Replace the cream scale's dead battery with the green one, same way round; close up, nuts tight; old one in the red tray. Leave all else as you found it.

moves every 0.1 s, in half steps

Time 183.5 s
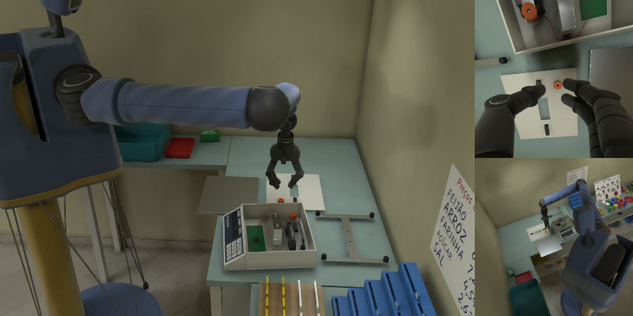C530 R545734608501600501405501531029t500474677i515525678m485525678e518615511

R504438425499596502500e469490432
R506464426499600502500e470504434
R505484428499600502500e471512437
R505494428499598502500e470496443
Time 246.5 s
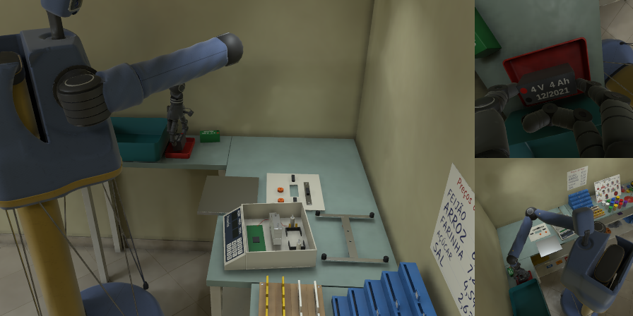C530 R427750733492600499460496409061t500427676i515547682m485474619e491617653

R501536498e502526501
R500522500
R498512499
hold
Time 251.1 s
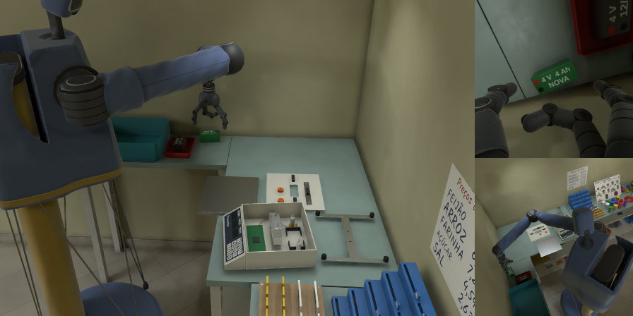C530 R466742760499600508408496539083t500423676i515582678m485474619e492626653

hold
Rt500506500
Rt500504500
Rt500503499
R498500499t500502499
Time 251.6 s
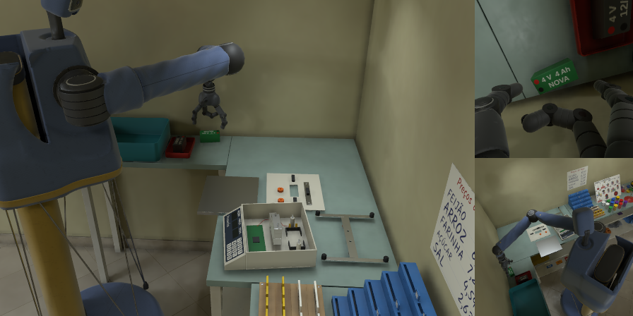C530 R466742760499600508408496539073t500433676i515582678m485474619e492626653

R503512499501498503500t500502499
R507524499502494505500t500502499
R507538499504494506500t500502499
R503544499t500502500
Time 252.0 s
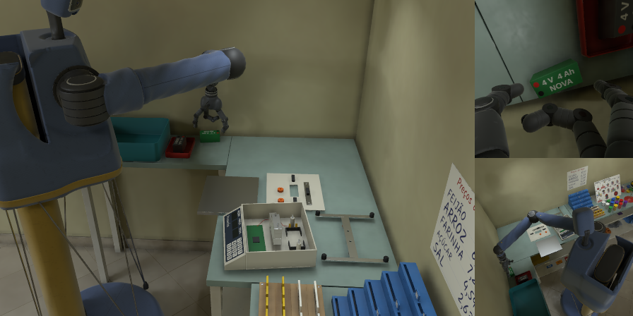C530 R468749760496599509407493536071t500435674i515582678m485474619e493630651

R501544498t500502500
R496536498
R493522501t500502499
R488512503
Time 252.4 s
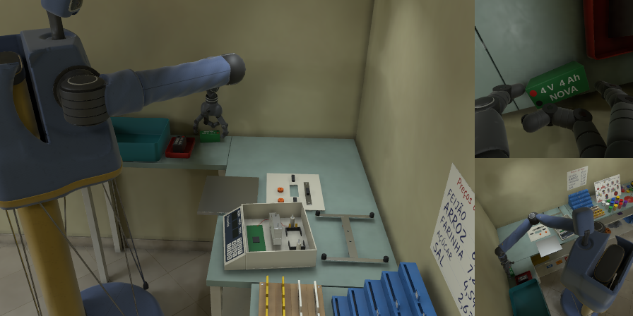C530 R467755761496599509407492536069t500437674i515582678m485474619e493635651

hold
R493500501
Rt500501498
Rt500496496
R498498499t500493499i500489500
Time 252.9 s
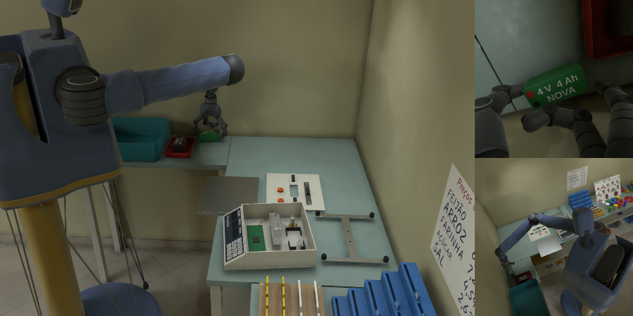C530 R466756761496599510407492536069t500437672i515582678m485474619e492636652

Rt500497501i500475503
Rt500505502i500466504
Rt500506502i500467501
Rt500504501i500467498
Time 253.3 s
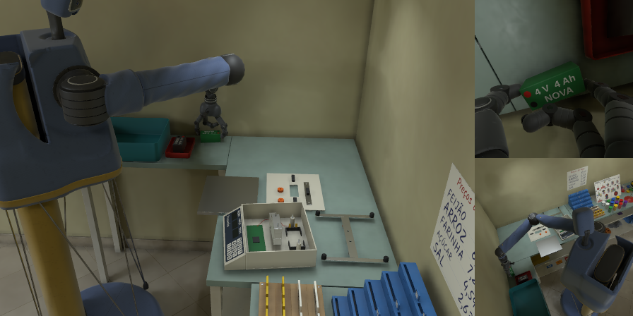C530 R466756761496599510407492536060t500434673i515558681m485474619e492636652

Rt500507499i500467497
Ri500467496
Ri500467495
Ri500467495
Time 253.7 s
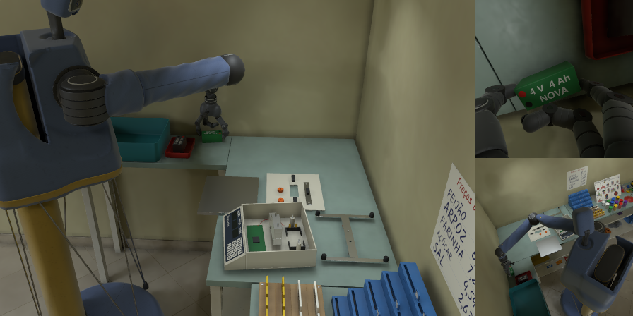C530 R466756761495599510407492536062t500427671i515550681m485474619e492636652

Ri500468495
Ri500468495
hold
hold
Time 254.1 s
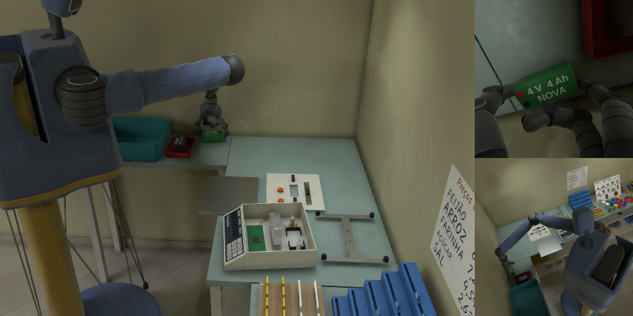C530 R466756761495599510407492536064t500424671i515547681m485474619e493636652

R498492499
R498488499
R497482501
R498476499
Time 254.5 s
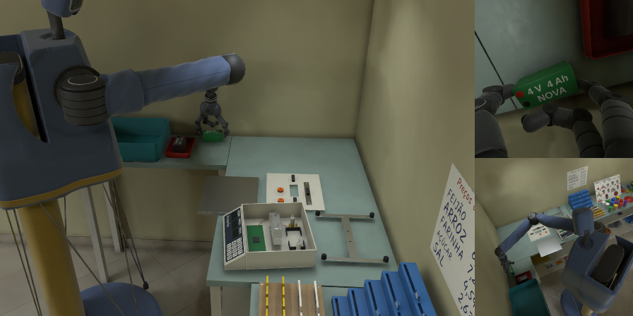C530 R466754761495599510407492536064t500424671i515547681m485474619e493635652

R496462498500498500500e500472504
R500444496498494499500
R504420486499490497500
R508410471498486499500
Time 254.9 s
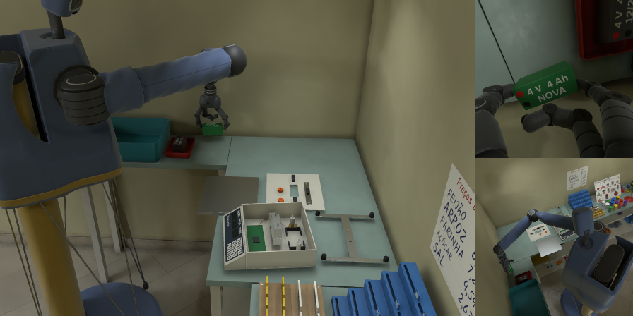C530 R467742759496599509405493531064t500424671i515547681m485474619e494627650

R524426436498482499500
R536452402498478499500
R543476381498476499500
R544482380498476499500e557472400
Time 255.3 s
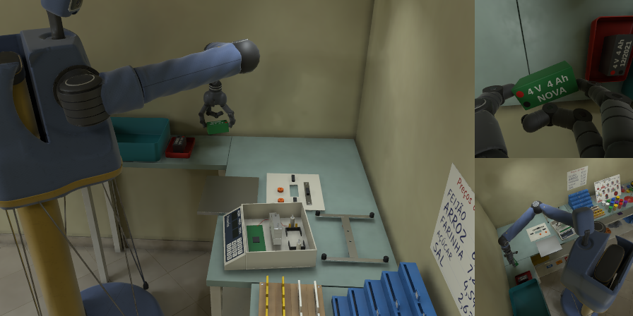C530 R474734739495600508401494516064t500424671i515547681m485474619e505618635

R544486380498476499500e551472398
R543486381497476501500e548478396
R543486381497476501500e544482395
R543486381496476498500e537478396
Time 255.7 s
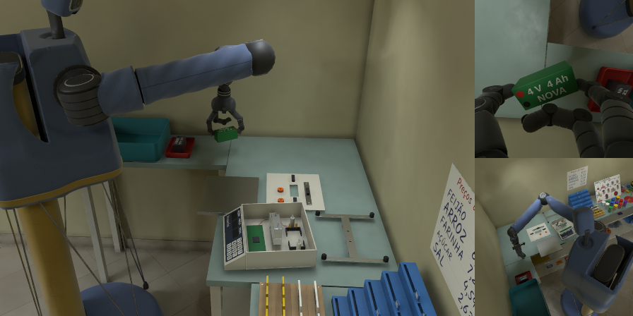C530 R485731714494600507400494499064t500424671i515547681m485474619e516613611

R543490381496476498500e530478395
R543486381498476499500e525478393
R542484385497476501500e522478390
R541486382496476500500e518480390
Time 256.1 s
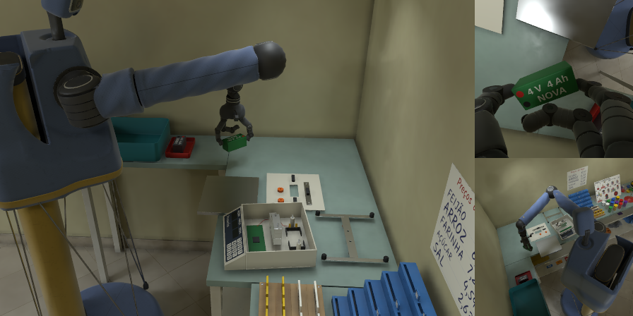C530 R494730689493600505402495481064t500424671i515547681m485474619e523608588

R542486383496476498500e512482392
R542486383498476499500e508484388
R543486381497476501500e502484390
R542484383497476501500e497484392
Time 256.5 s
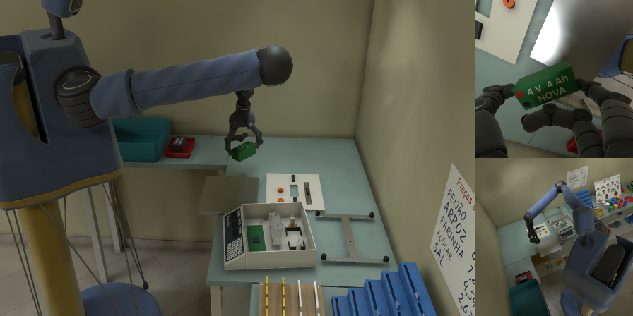C530 R504727664492600504407494464064t500424671i515547681m485474619e525604563

R542486383498478499500e492486388
R542484383498478499500e488488388
R540486384498476499500e484490392
R542484383498476499500e478492395
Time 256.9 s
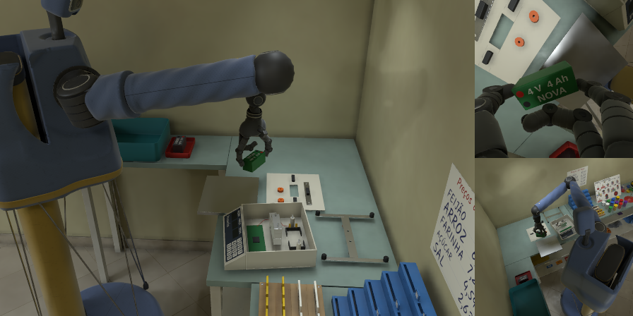C530 R514725639492600502415494448064t500424671i515547681m485474619e523601539

R543486381498476499500e474494395
R540486384498478499500e471496398
R541486382498478499500e467498400
R542488383498478499500e465502402
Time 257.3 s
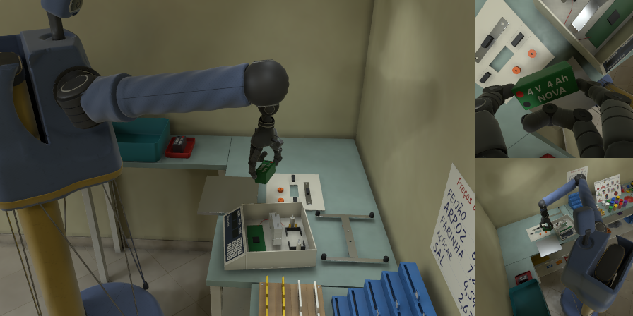C530 R524724613491600501425494434064t500424671i515547681m485474619e517599515

R543490386498478499500e463502410
R542492383498478499500e461506415
R541494382497478501500e461510420
R541494382497478501500e460512421
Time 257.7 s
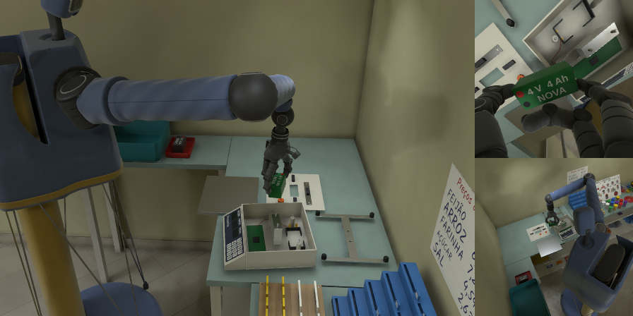C530 R534723588490600499437493423064t500424671i515547681m485474619e508601495

R541494387498478499500e460512428
R538494392498478499500e461512435
R537494400498480499500e465512445
R531496413498484499500e471510457
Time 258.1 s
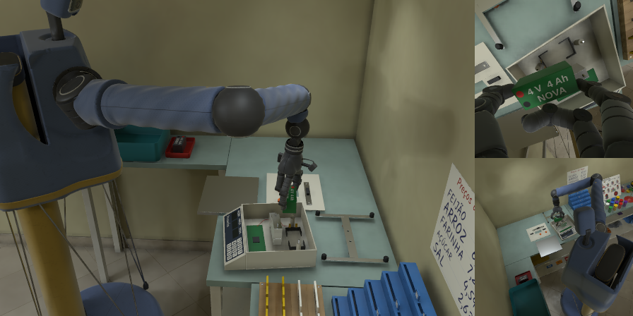C530 R543723566490599498449493414064t500424671i515547681m485474619e500603481

R526502431498486499500
R519512443498486499500
R511522465498486499500
R505526485498490499500
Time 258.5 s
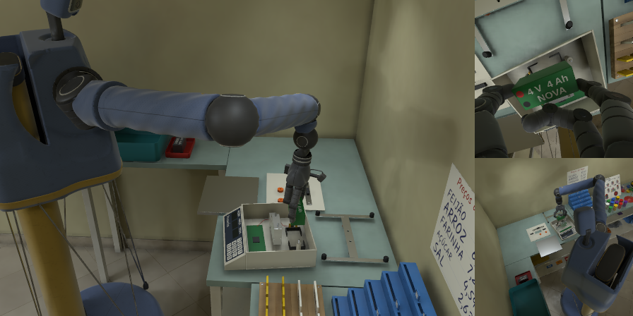C530 R547728555490599497458493409064t500424671i515547681m485474619e496606475

R499516497
R497502501
hold
hold
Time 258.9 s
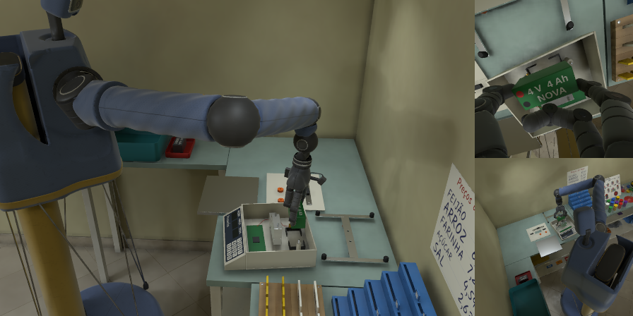C530 R547730555490599496459492409064t500424671i515547681m485474619e497606475

hold
hold
R498492505
hold
hold
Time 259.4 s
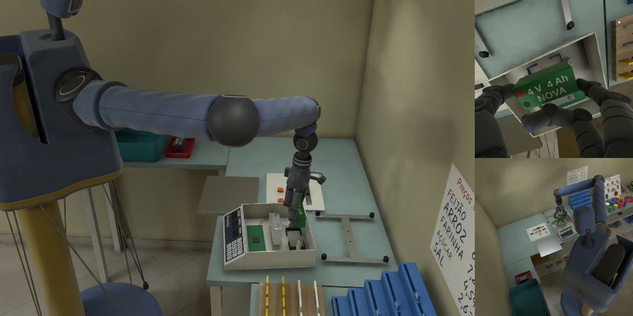C530 R547729556490599496459492409064t500424671i515547681m485474619e497606476

hold
R498512499500496500500
R500532500501494503500
R499550502e515518515
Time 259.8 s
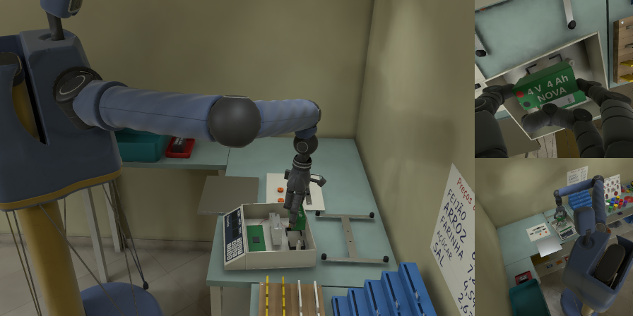C530 R547733555489599496461492408064t500424671i515547681m485474619e498608477

R499558502e515520515
R497556501e512520512
R496550500e509524508
R496540498e508536506
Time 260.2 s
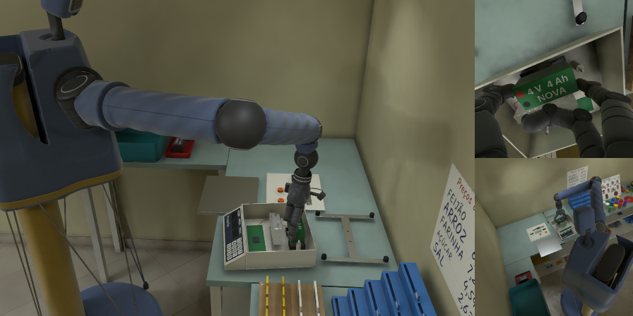C530 R547746555488599495462491408064t500424671i515547681m485474619e501611480

R498532499e503542497
R497522501e503532499
R497516501
hold
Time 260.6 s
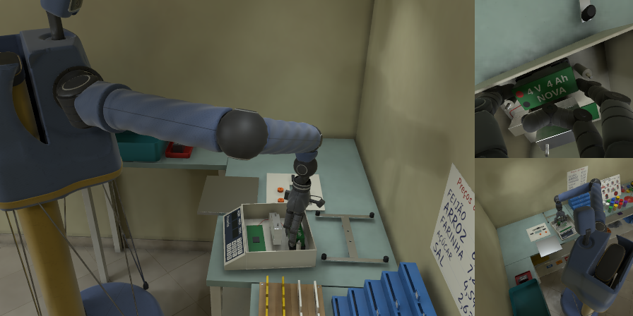C530 R548752556489599496462492408064t500424670i515546681m485474619e502617480

R496502500500500500500
R496504500
hold
R497502501497500501500
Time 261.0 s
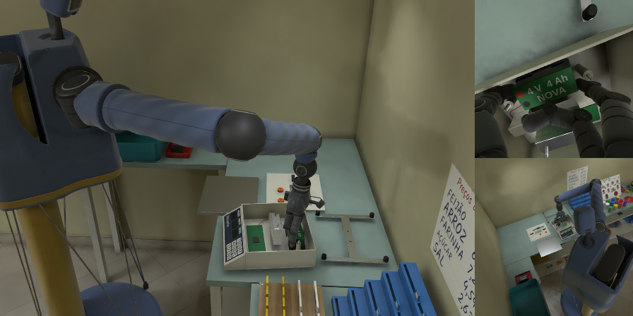C530 R547753555489599497462493408064t500424670i515546681m485474619e501617479

hold
Rt500504502i500497500
Rt500493507i500520497
Rt500503511i500522496
